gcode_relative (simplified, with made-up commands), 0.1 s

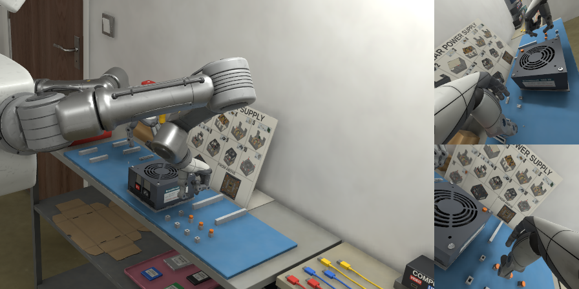R 573 -162 91, 2 0 -100, 100 1 2, 10, tips 17 32 123, 18 70 124, 7 47 80, -11 43 71. L 635 164 107, 0 0 -100, -63 78 0, 62, tips 12 -12 134, 25 -90 135, 6 -90 135, -11 -90 131. Base. Camera -435 -1270 922, 64 65 -41, 74 -67 9

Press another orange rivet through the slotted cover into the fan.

T1 G91 G1 X-2.9 Y-4.7 Z-9.9 A0.1 B0.2 C-0.4 S10.3
T2 G91 G1 X0.0 Y0.0 Z0.0 A0.0 B0.0 C0.0 S61.5
